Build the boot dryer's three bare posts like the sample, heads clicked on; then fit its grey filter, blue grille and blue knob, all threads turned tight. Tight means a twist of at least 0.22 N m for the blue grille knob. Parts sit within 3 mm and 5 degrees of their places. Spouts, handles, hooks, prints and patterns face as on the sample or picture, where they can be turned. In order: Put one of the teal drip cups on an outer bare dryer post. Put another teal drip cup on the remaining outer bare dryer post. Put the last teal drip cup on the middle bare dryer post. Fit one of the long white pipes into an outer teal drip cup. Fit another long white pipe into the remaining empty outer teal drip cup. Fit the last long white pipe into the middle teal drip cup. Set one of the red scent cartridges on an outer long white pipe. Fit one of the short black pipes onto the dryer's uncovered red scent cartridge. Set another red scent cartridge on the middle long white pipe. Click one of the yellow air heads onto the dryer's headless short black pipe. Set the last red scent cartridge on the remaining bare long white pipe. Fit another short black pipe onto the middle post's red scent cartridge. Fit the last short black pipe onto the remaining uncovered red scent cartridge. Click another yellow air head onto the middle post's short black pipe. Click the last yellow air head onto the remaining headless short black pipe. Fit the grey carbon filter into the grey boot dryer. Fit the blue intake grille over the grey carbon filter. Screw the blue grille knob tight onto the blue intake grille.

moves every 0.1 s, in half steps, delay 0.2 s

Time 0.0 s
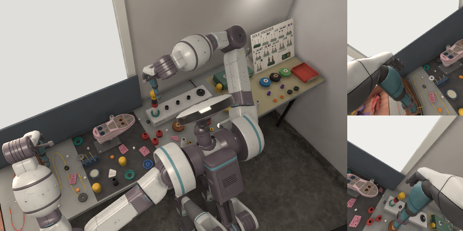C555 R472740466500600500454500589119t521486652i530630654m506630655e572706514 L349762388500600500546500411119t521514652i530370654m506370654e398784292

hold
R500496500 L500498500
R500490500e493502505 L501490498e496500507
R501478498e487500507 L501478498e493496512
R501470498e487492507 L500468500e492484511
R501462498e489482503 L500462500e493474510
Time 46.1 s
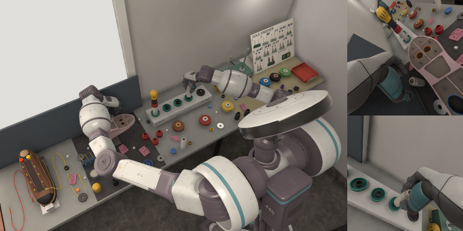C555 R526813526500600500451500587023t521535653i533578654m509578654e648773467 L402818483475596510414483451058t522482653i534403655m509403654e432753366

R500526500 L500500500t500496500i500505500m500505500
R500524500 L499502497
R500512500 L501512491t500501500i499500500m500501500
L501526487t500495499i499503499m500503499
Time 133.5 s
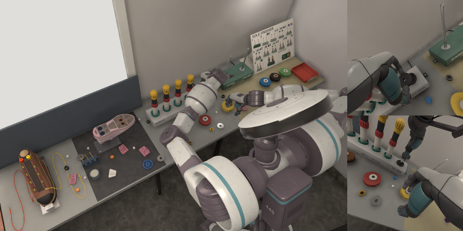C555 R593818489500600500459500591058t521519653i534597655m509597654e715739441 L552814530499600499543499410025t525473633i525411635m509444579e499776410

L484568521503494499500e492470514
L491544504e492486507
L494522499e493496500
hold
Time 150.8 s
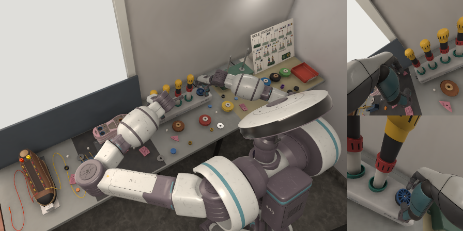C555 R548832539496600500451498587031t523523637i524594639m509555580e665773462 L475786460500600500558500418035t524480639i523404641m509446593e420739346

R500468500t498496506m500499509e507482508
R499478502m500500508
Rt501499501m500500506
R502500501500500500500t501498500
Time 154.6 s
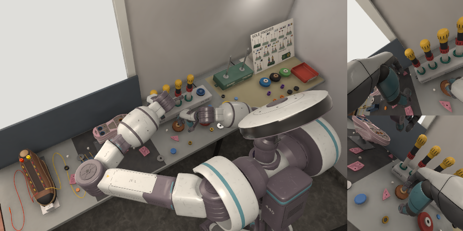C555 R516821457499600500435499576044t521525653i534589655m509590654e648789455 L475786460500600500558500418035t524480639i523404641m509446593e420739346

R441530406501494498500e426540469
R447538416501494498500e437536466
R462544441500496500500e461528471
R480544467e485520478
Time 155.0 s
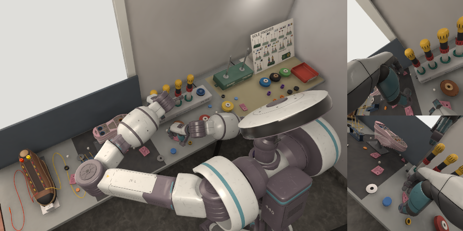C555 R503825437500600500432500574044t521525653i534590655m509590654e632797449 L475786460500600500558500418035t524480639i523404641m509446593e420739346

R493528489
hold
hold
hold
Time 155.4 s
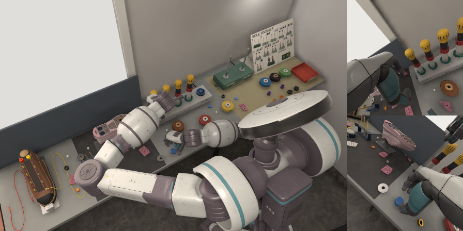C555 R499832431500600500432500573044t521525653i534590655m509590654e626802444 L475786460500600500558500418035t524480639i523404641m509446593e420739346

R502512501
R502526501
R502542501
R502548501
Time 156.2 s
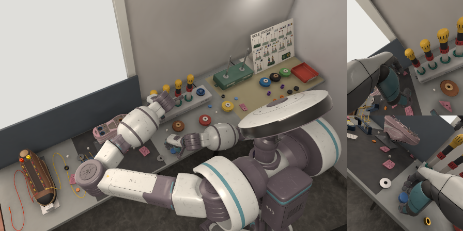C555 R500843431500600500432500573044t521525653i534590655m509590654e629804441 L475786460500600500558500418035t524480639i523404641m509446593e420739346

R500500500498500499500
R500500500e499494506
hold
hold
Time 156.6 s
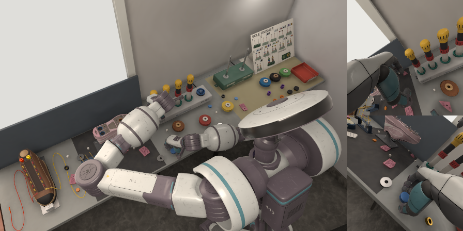C555 R500844431500600500431500573044t521525653i534590655m509590654e629804441 L475786460500600500558500418035t524480639i523404641m509446593e420739346

R500502500t500501500i500498500m500499500
Rt500505500i500494500m500495500
hold
Rt500504500i500494500m500495500
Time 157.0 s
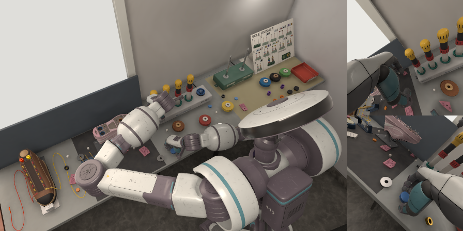C555 R500844431500600500431501573043t521526653i534589655m509589654e629804441 L475786460500600500558500418035t524480639i523404641m509446593e420739346

Rt500504500i500494500m500495500
Ri500494500m500495500
Rt500504500i500497500m500495500
Ri499497499m500499499
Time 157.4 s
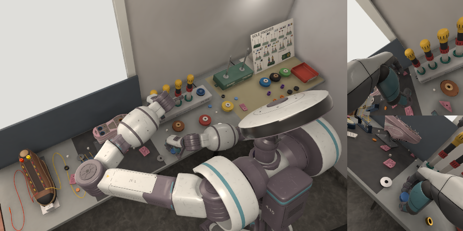C555 R499844431500600500431500573031t521531653i534582655m509583654e629804441 L475786460500600500558500418035t524480639i523404641m509446593e420739346

Rt501513497i499494498m500496498
Rt502521494i498489496m499492496
Rt502524493i499488496m499490496
R500498500i498487496m499489496
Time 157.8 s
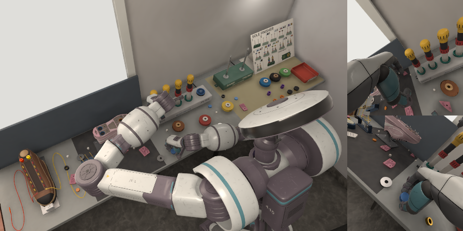C555 R500844431500600500431500573028t521532653i534580655m509581654e629804441 L475786460500600500558500418035t524480639i523404641m509446593e420739346

R500486500
R502468501
R503440506500496500500m500490497
R510420515500492500500e502474536
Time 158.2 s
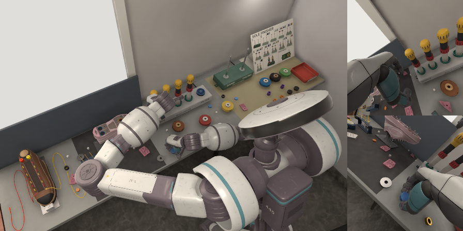C555 R500843431500600500432500573027t521533653i534580654m508580654e629804441 L475786460500600500558500418035t524480639i523404641m509446593e420739346

R530418536500488500500e528458551
R550432557500484500500e559446555
R563448575500480500500e584438551
R569462581500480500500e597434544
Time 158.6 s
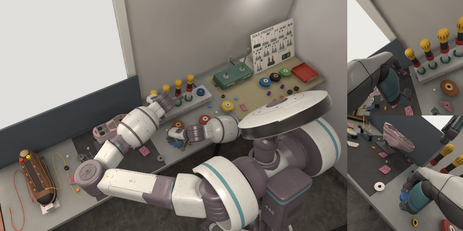C555 R504828436500600500427500568027t521533653i534580654m509580654e631799448 L475786460500600500558500418035t524480639i523404641m509446593e420739346

R572474583498480499500e604432537
R572482588498480499500e605430530
R572488588497480501500e603430522
R575494587499480502500e599430516
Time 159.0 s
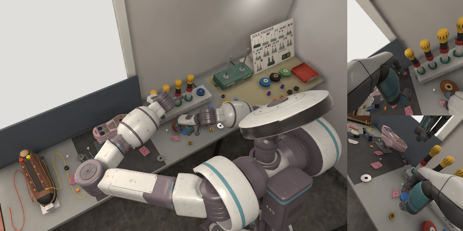C555 R518820452500600500418500557027t521533653i534580654m509580654e649785457 L475786460500600500558500418035t524480639i523404641m509446593e420739346

R574494589500480500500e591428511
R574496589500480500500e582428506
R571498589500480500500
R571502589500480500500
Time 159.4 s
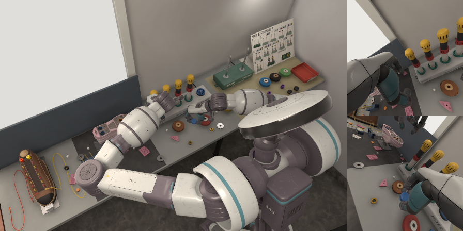C555 R533818470500600500410500544027t521533653i534580654m509580654e669771461 L475786460500600500558500418035t524480639i523404641m509446593e420739346

R566498594500482500500
R563498594498482499500
R559498598498480499500
R553500600500480500500
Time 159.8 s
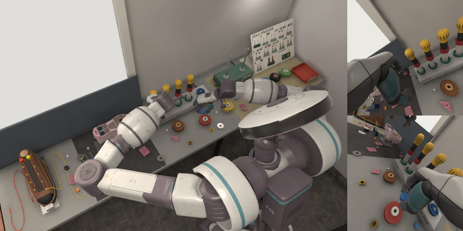C555 R547818489500600500405500531027t521533653i534580654m509580654e683758461 L475786460500600500558500418035t524480639i523404641m509446593e420739346

R541500605500480500500
R529500607500480500500
R503500608500480500500
R479502604501480498500e428512537
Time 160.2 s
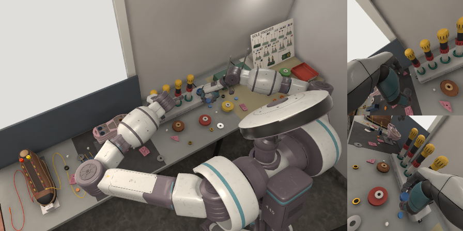C555 R557818510500600499401500517027t521533653i534580654m509580654e686751462 L475786460500600500558500418035t524480639i523404641m509446593e420739346

R459506599501482498500e409514542
R452508590503484499500
R460518565
R475522539
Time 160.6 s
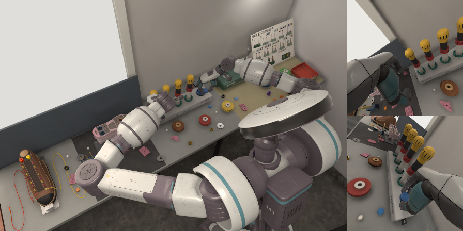C555 R552819531500600499400500503027t521533653i534580654m509580654e672753469 L475786460500600500558500418035t524480639i523404641m509446593e420739346

R490516517
hold
hold
hold
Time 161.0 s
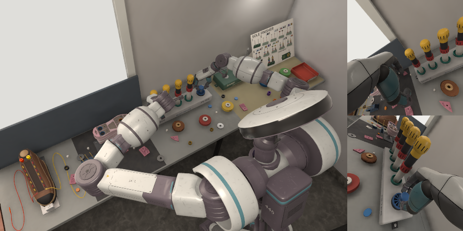C555 R548822539500600500400500500027t521533653i534580654m509580654e660757473 L475786460500600500558500418035t524480639i523404641m509446593e420739346

hold
hold
R501508498497500501500
R501516498494498503500
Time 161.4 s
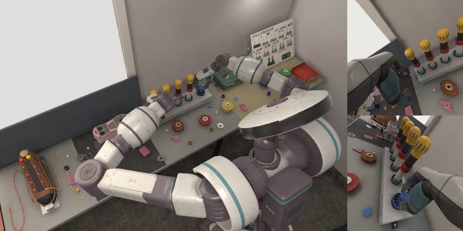C555 R548822539500600500400500500027t521533653i534580654m509580654e660757473 L475786460500600500558500418035t524480639i523404641m509446593e420739346

R500520500
R499516502499504502500
R498510499500530500500
R500506500498556499500
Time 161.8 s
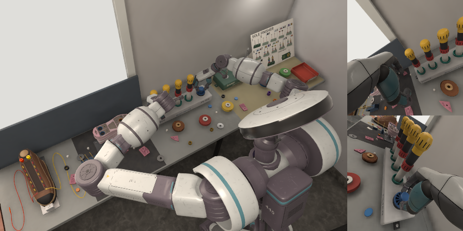C555 R548825539498600497400498500027t521533653i534580654m509580654e659758472 L475786460500600500558500418035t524480639i523404641m509446593e420739346

R500506500498570499500e536518477
R498506499498572499500e523550465
R499506497498574499500e506578453
R498504499501564498500e493578457
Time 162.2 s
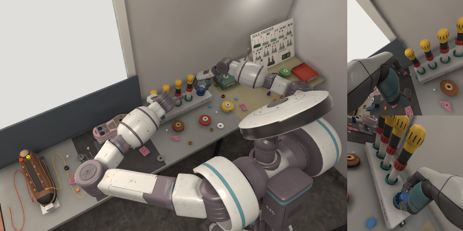C555 R548825539499600497407500538027t521533653i534580654m509580654e665759470 L475786460500600500558500418035t524480639i523404641m509446593e420739346

R500500500501538498500
R500498500
R500498500
hold
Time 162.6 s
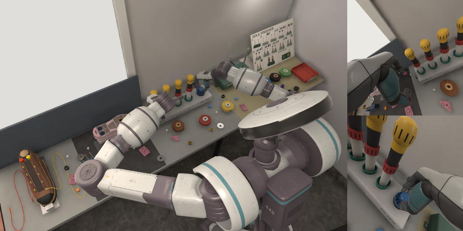C555 R548825539498600497426501568027t520533653i534580654m509580654e665772462 L475786460500600500558500418035t524480639i523404641m509446593e420739346

hold
R495498504504500498500t503520495i499489497m500491497
R485500510t501508498i500496499m500496499
R460500509504500498500t500501500i500501500m500501500
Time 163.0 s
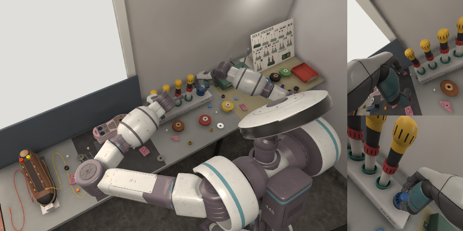C555 R548825539499600497426501568027t520533653i534580654m509580654e665772462 L475786460500600500558500418035t524480639i523404641m509446593e420739346

R437500510t500502499
R430502522t501506499i500504501m500504501
R446504542i500503500m500503500
R479504557t496511498i500504500m500503500
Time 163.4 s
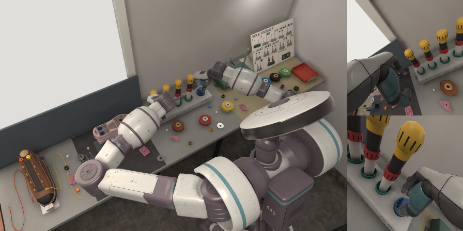C555 R538825540500600499426501568041t524519654i534580654m509581654e655774465 L476786460500600500558500418035t524480639i523404641m509446593e420739346

R509504556502500501500t495502499i500508500m500507500
R538500538t499493500i500510500m500510500
R552498514t501489500i500512500m500512500
R550498485t501492501
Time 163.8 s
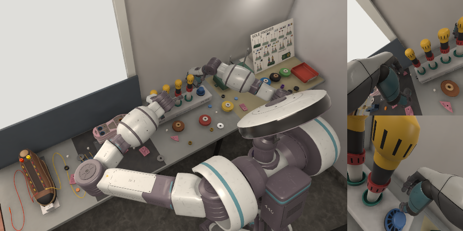C555 R536825550500600499427501568037t520529652i534586654m509586654e649773467 L475786461500600500558500418035t524480639i523404641m509446593e420739346

R536502461t502491501
R508504447t503491501
R483504446t506492501
R456502461t507496501
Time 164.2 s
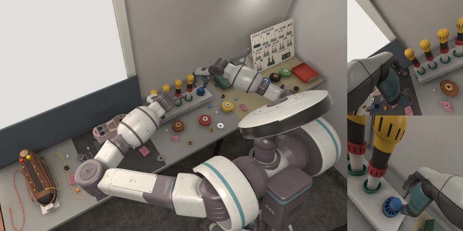C555 R546825547500600500427500568053t517522653i534596654m509596654e658772465 L475786460500600500558500418035t524480639i523404641m509446593e420739346

R442502485t508502501
R443500518t506506500
R463502544t503510500
R494500554t499511499
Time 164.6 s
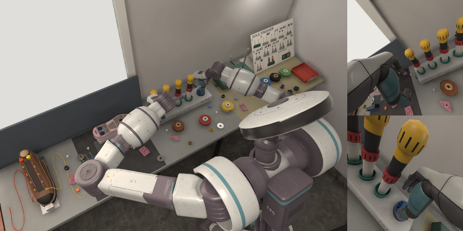C555 R538825541500600500426500568066t524510654i534596654m509596654e656774464 L475786460500600500558500418035t524480639i523404641m509446593e420739346

R524502551t495510499
R549502531t492505499
R558504504t490500500e550488494
R550504473t492494501
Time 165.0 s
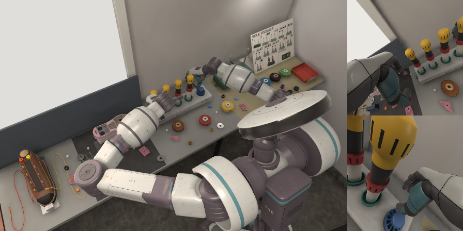C555 R537825551500600500427500568050t529526652i534596654m509596654e649773467 L475786460500600500558500418035t524480639i523404641m509446593e420739346

R531504451t495489502
R495502444t499488502
R467502449t504489501
R446502474t508494501
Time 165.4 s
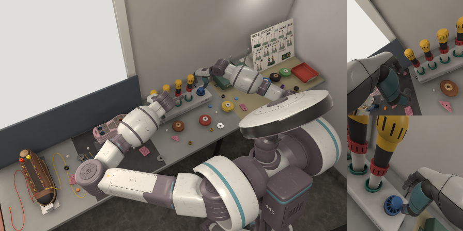C555 R546825546500600500427500568052t514524653i534596654m509596654e659772465 L476786461500600500558500418035t524480639i523404641m509446593e420739346

R440504500t510501501
R453502530t509508500
R475502551t504514500
R509502556t499515499
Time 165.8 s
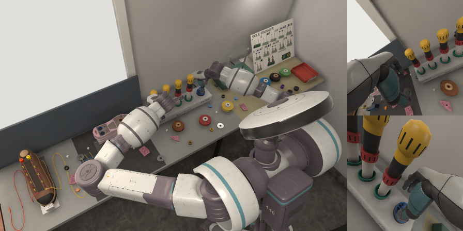C555 R537826542500600500427500568070t523506654i534596654m509596654e655774464 L475786460500600500558500418035t524480639i523404641m509446593e420739346

R536502546t493512499
R555502520t491506499
R557504489t490499500
R541504461t493494501
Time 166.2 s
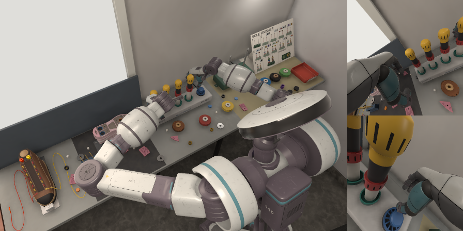C555 R538825551500600500427500568048t527527652i534596654m509596654e649773467 L475786460500600500558500418035t524480639i523404641m509446593e420739346

R516504445t497489502
R483502446t501488502e514506492
R454502460t506490502e484508500
R441502487t509496501
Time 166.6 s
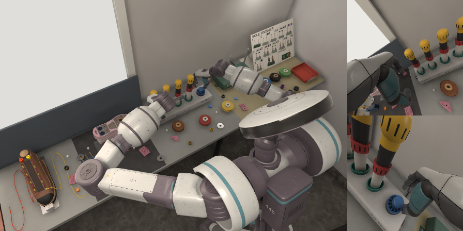C555 R546826544500600500427500568052t513524652i534596654m509596654e659773464 L476786460500600500558500418035t524480639i523404641m509446593e420739346

R441504514t511504501
R463504544t508512500
R490504557t502516500
R524502551t496514499
